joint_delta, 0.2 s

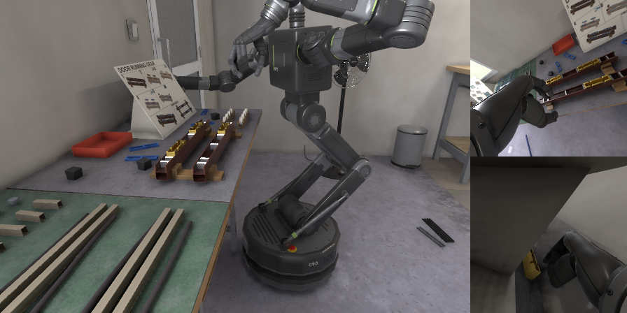R joints 48 38 -31 64 116 -40 -84, 677 -256 914, 61 37 -71, 40 63 67, 0, tips 21 44 81, 17 47 124, 6 44 74, -10 40 66, -22 39 60. L joints 51 106 -23 121 104 -69 15, 351 400 1106, 0 -1 -100, -98 18 0, 33, tips 15 -23 124, 24 -71 125, 6 -71 125, -10 -40 66, -22 -39 60. Torso joints 267. Base. Camera 595 1182 1196, -23 -89 -38, -97 26 -3

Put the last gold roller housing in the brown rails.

R508471515465509485453500t500500500i500502501m500500500r500500500l500500500 L500500500500500500500501t500501500i500500500m500499500r500500500l500500500
